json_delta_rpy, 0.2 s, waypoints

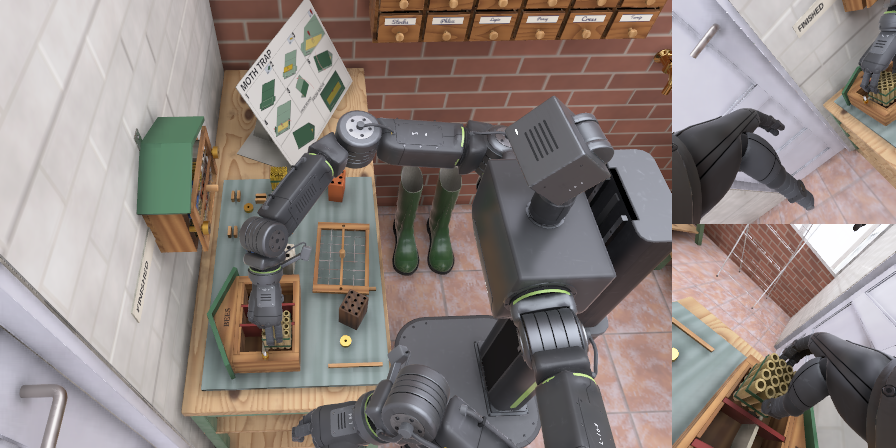R 554 101 956, 1 0 -100, 2 100 0, 51, tips 13 6 105, 20 69 105, 5 70 105, -9 35 47, -18 35 43. L 447 352 1139, 0 0 -100, -100 0 0, 81, tips 13 11 103, 20 -89 104, 6 -90 105, -8 -34 56, -18 -33 50. Base. Camera 457 539 1953, -3 -56 -83, -100 4 1

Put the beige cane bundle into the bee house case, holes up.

{"right": {"position": {"x": 0.2, "y": 0.2, "z": -8.4}, "rotation": {"roll": -0.2, "pitch": 0.6, "yaw": 0.4}, "grip": 0.46, "thumb": {"thumb_x": 1.0, "thumb_y": 19.0, "thumb_z": -1.9}, "index": {"index_x": -1.7, "index_y": -10.4, "index_z": -0.9}, "middle": {"middle_x": -0.3, "middle_y": -8.5, "middle_z": -2.2}, "ring": {"ring_x": 0.8, "ring_y": -0.7, "ring_z": 0.6}, "little": {"little_x": 0.4, "little_y": 0.0, "little_z": -0.1}}, "left": {"position": {"x": 0.1, "y": 0.1, "z": -0.1}, "rotation": {"roll": 0.1, "pitch": -0.1, "yaw": 0.0}, "thumb": {"thumb_x": -0.1, "thumb_y": -0.3, "thumb_z": 0.1}, "index": {"index_x": 0.1, "index_y": -0.1, "index_z": 0.0}, "middle": {"middle_x": 0.1, "middle_y": 0.0, "middle_z": 0.0}, "ring": {"ring_x": 0.2, "ring_y": 0.0, "ring_z": 0.8}, "little": {"little_x": -0.1, "little_y": -0.4, "little_z": 0.3}}, "base": {"forward": -0.1, "left": -0.3, "turn_left": 0.0}}
